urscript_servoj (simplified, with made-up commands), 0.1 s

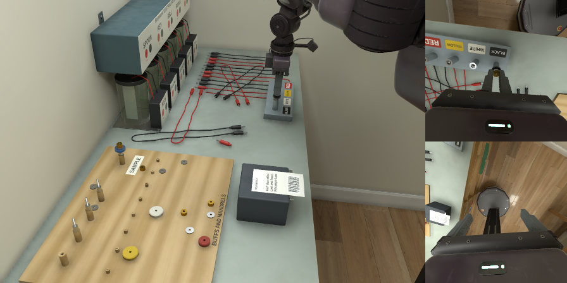R joints 157 22 -123 137 -43 40 -157, 300 -69 323, 0 0 -100, 0 -100 0, 110. L joints 96 15 -124 71 -61 16 33, 564 113 92, 0 -1 -100, -91 42 0, 13. Torso joints 832. Base. Camera -377 631 635, 78 -25 -58, -30 -95 1
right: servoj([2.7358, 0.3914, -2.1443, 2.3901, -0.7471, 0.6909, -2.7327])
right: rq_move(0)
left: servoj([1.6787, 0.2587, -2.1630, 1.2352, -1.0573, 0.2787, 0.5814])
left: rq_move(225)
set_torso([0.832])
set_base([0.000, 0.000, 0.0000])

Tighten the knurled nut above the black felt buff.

right: servoj([2.7374, 0.3920, -2.1444, 2.3879, -0.7479, 0.6952, -2.7347])
left: servoj([1.6955, 0.2424, -2.2101, 1.2444, -1.0194, 0.3045, 0.1253])
left: rq_move(255)
set_torso([0.830])
set_base([0.000, 0.000, -0.0002])
